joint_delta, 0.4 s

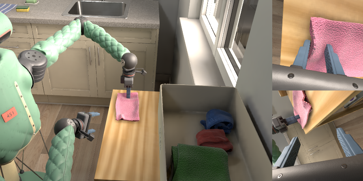R joints 83 31 -98 144 -154 44 150, 433 164 59, 21 86 -47, -11 -46 -88, 74. L joints 68 94 -73 132 91 -82 54, 493 494 17, 2 -8 -100, 28 -96 8, 30. Torso joints 463. Camera 897 -751 933, -23 79 -56, 96 29 3

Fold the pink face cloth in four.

R501500500500501500500500 L498492501502497500510480
